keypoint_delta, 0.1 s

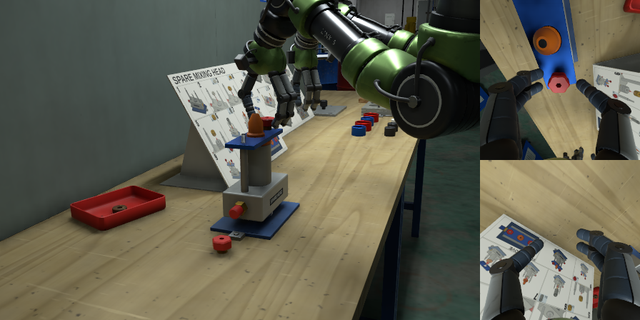R 161 191 1250, 0 100 0, 30 0 -95, 51, tips 0 -35 146, 12 33 147, -12 33 147. L 48 173 950, 1 100 -1, -73 1 68, 52, tips 0 35 145, 12 -34 147, -12 -34 146. Base. Camera 365, -1 26 96, 100 3 0

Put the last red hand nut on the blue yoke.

R500500500499500504501500496t500500500i500500500m500500500 L500492499496499504503499498t500500500i500500500m500500500 B500500500
